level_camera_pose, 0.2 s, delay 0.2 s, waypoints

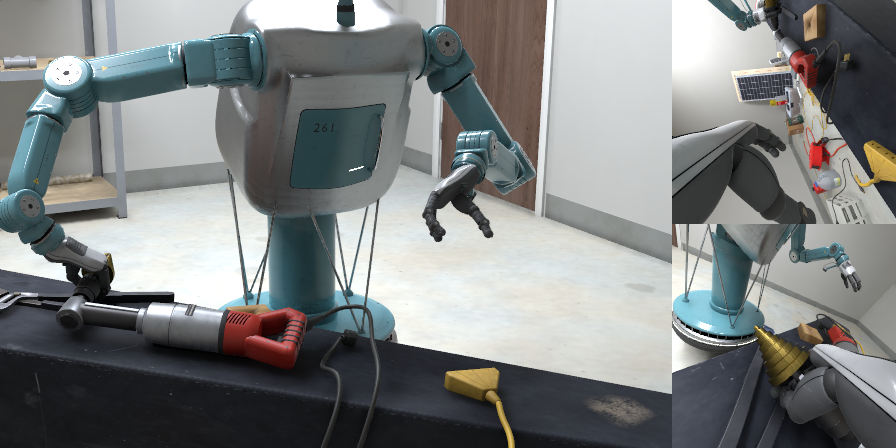R -467 622 1706, -4 97 26, 100 3 4, 0, tips 14 56 113, 23 50 123, 4 48 122. L 226 469 1624, 27 58 -77, 92 8 39, 85, tips 15 3 124, 21 -96 125, 4 -97 125. Camera 1101, 0 27 96, 100 0 0
R383655677496597526600503504000t500500500i500500500m500500500 L556617656527558423592508539085t500500500i500500500m500500500

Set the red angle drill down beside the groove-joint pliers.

R383655677496597525600503504040t498458508i501529504m500529501 L557617656527558423592508539085
